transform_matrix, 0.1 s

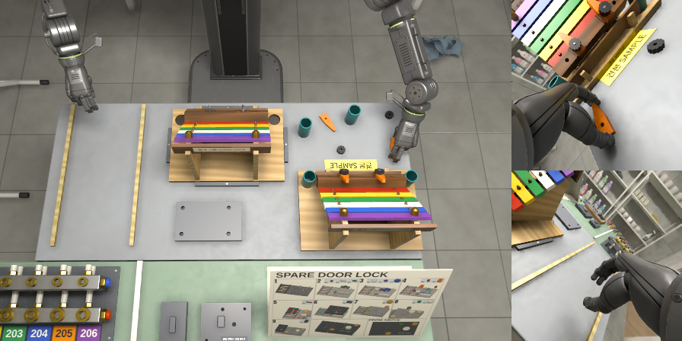R 449 -373 151, 10 0 -100, 98 20 10, 30, tips 13 18 104, 20 61 105, 5 61 106, -8 34 56, -18 33 50. L 531 512 12, 0 0 -100, -97 22 0, 60, tips 13 -5 105, 20 -73 106, 5 -82 105, -8 -34 48, -18 -34 43. Base. Camera 1049 79 1246, -34 1 -94, 1 100 0
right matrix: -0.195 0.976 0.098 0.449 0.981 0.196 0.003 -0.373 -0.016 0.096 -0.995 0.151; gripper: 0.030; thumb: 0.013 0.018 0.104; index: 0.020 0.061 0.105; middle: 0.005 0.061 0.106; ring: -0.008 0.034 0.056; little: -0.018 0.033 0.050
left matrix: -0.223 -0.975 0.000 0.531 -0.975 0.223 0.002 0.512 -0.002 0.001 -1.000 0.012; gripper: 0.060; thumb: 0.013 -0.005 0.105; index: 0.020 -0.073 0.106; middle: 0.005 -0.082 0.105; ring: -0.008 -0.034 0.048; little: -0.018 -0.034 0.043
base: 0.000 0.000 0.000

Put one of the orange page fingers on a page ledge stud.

right matrix: -0.195 0.976 0.097 0.449 0.981 0.196 0.002 -0.373 -0.017 0.096 -0.995 0.151; index: 0.020 0.060 0.105; middle: 0.005 0.061 0.105; ring: -0.009 0.033 0.055; little: -0.018 0.033 0.049
left matrix: -0.222 -0.975 -0.001 0.532 -0.975 0.222 0.003 0.512 -0.002 0.002 -1.000 0.017; gripper: 0.045; thumb: 0.013 -0.015 0.105; index: 0.020 -0.072 0.106; middle: 0.005 -0.072 0.105; ring: -0.008 -0.035 0.047
